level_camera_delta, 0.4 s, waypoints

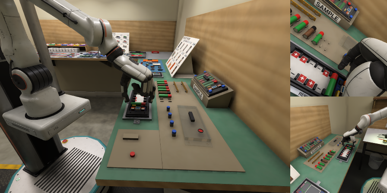R -25 272 502, 0 100 0, 100 0 -4, 53, tips 21 16 177, 21 117 178, 9 62 104, -14 57 92, -30 56 84. Base. Camera 1143, 0 46 89, 100 -1 0

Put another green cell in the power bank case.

R623492597500499501501t500499500i500501500m500500501r500500500l500500501 B500500500
